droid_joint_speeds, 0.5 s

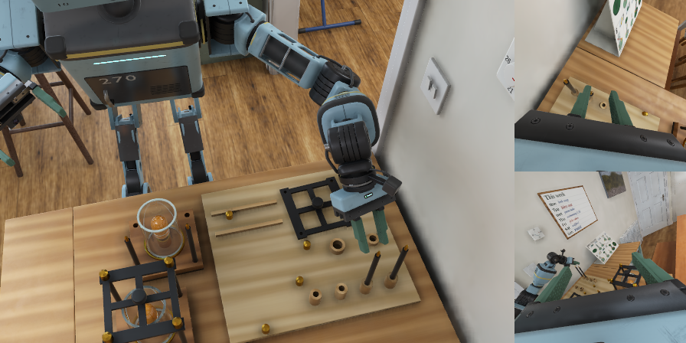R joints 91 36 -18 127 -120 71 37, 516 -143 449, 75 66 -7, 63 -75 -20, 110. L joints 105 45 -48 71 -132 84 30, 715 447 233, 60 17 -78, 28 -96 1, 34. Torso joints 397. Base. Camera 1162 147 1134, -59 9 -81, 17 99 -1

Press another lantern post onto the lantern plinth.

[0.00, 0.00, 0.00, 0.00, 0.00, 0.00, 0.00, 0.00, 0.02, -0.01, 0.00, -0.11, -0.02, -0.05, -0.05, 0.69, 0.000, 0.000, 0.000, 0.000]
